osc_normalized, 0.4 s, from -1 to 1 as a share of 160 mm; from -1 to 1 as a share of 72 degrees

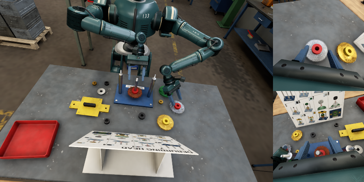R 446 48 197, 72 5 -70, 7 -100 0, 63. L 459 324 59, 50 52 -69, 72 -69 1, 63. Base. Camera 949 25 713, -63 5 -78, -7 99 12

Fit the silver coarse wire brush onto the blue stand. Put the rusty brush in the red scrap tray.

[-0.280, 0.038, -0.461, -0.001, -0.004, -0.036, -0.14, 0.000, 0.000, 0.000, 0.000, 0.000, 0.000, -0.15, 0.000, 0.000, 0.000]
